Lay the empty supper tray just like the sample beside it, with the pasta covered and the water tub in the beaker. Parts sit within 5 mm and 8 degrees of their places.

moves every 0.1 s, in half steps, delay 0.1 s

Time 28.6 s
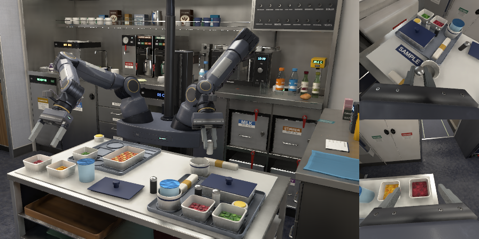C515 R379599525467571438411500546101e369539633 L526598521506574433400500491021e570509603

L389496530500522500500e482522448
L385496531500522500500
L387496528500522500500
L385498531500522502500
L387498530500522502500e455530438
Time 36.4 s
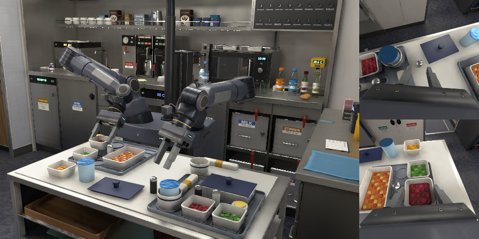C515 R423608558466571438412500548074e379533626 L487600483457584465437500577039e562552563

R500516502 L469560484
R498510502 L476554485500500500483
R500506502 L482536490
R501504504 L489522495
L496506499
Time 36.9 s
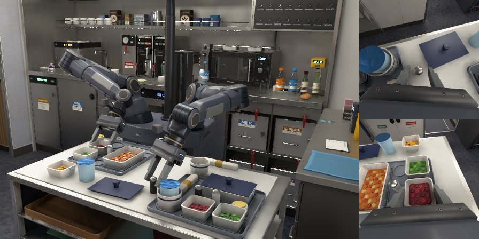C515 R422613558466571438412500548074e379536624 L480613479457584466437500578040e555560559

hold
hold
R500498502500500500513 L500498502500500498487
hold
L499498504500500500500
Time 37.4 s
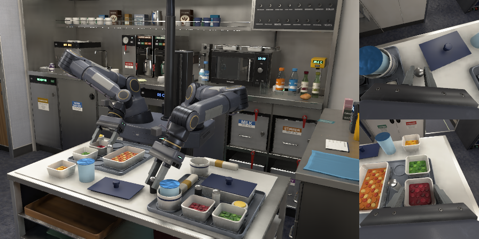C515 R423613558466571438412500548074e379536624 L480614478458584466437500578022e555560559

hold
L500498502500500500495
hold
R499496504 L499492504
R501474508 L495470509
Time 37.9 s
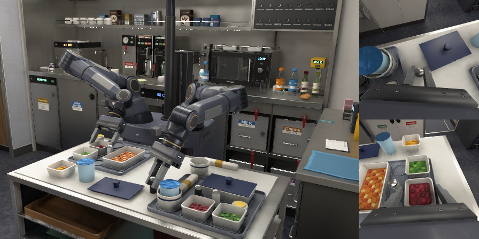C515 R423613558466571438412500548087e379536624 L480614478458584466437500578021e554560559

R502452516 L491444520500502500500
R499442536504492499500 L477438550500512500500
R494448557510484499482e477452576 L461448580500522500500
R486464573514478496500e467456596 L452468600500528500500
R481482580518474495500e469460606 L446482605500532500500e518492510
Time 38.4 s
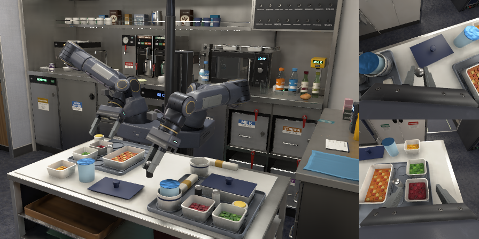C515 R422602565470573438410499543087e377526634 L475603488455584469443500582021e557553561

R479490582518472495500e476462615 L446490605500534502500
R480490584520470495500e487462623 L447490607500534502500
R482490583520472495500e500466625 L448490604500532500500
R482490583520472495500e508472626 L449490606500534500500
R482492583518472495500e507488620 L449490606502534500500
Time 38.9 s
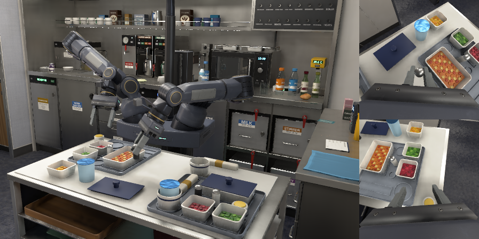C515 R417599586488583446402498518069e373516666 L461600515448584483470500595021e560551563

R481494580518472495500 L450490604502534500500
R483508563512478498500 L448492604500532500500
R488522540508488499500 L450494604500532500500
R493520521 L452500604500532500500
R497510508 L454510602500532500500
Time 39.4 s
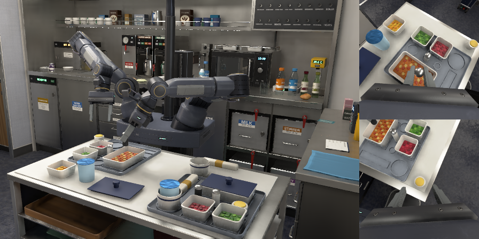C515 R413600603501589455400500498069e372517689 L448598542446584499499500600021e555549562

R500502502500500500500 L466528576500520502500
L480540545
L494532517
L499514506
hold
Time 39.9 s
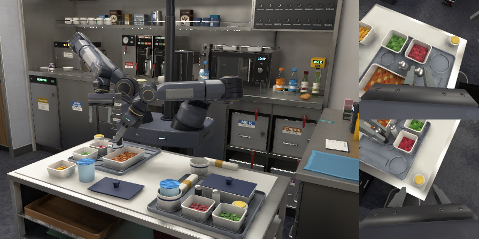C515 R413601604501590456400500497069e371518689 L440605559446584508514500599021e550552559

hold
hold
hold
L502498500
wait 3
R502528488 L502518502
R502556471e481512426 L502534502
R503564465e468532416 L502536500
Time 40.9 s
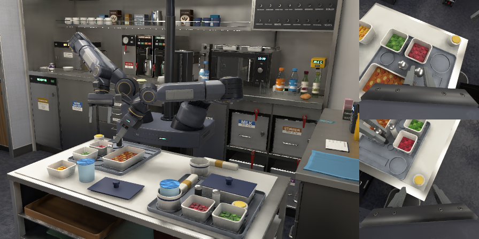C515 R413603603501590456400500498069e371518686 L440607559446584507514500599021e550552559

R502554471500500500483e466542430 L500524500
R502536484 L501512504
R503520492 L503506504
R501508496 L502504502
hold
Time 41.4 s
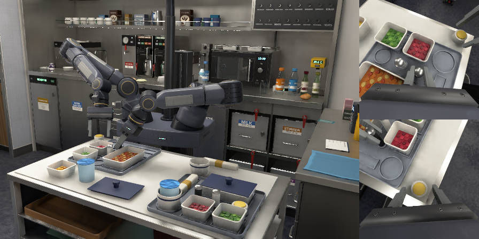C515 R413616596501590456400500497065e364525671 L440613559446584508514500599021e549555558

L502498500500500498500
R502498502500500500487 L502498502500500498517
L502498502500500500500
hold
hold
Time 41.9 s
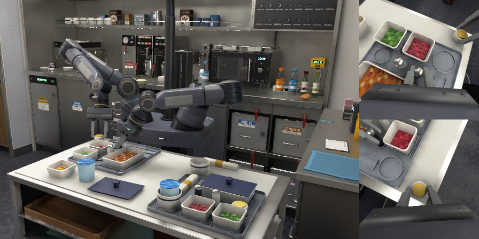C515 R413616596501590456400500498043e364526670 L440613559446584508514500599021e549555558

R502498502500500500495
hold
R500494502 L502494502
R500470502 L510470499
R502444498 L520444495500498500500e520480511
